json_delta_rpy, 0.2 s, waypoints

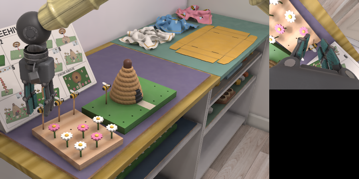R 869 63 883, 0 3 -100, 98 21 1, 37. Camera 350 752 1414, 28 -83 -49, -94 -35 5

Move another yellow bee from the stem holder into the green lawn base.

{"arm": {"position": {"x": 0.3, "y": -0.1, "z": -8.4}, "rotation": {"roll": 0.0, "pitch": -0.1, "yaw": 0.0}}}
